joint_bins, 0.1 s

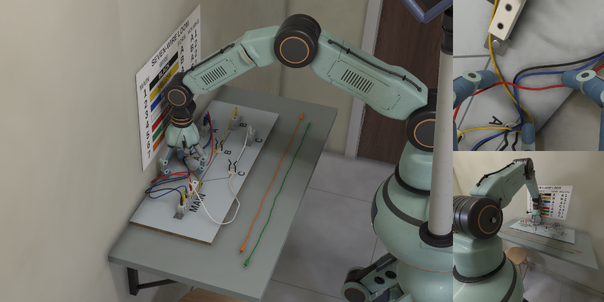R joints -6 51 70 -1 51 5, 606 62 41, 1 0 -100, 100 1 1, 84, tips 0 -50 147, 43 25 146, -44 25 147. Torso joints 274. Base. Camera -15 1445 1254, 26 -75 -61, -94 -35 2

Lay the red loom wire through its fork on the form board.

128 129 125 129 133 127 158 128 128 128 128 128 128 128 128 128 128 128 128 128
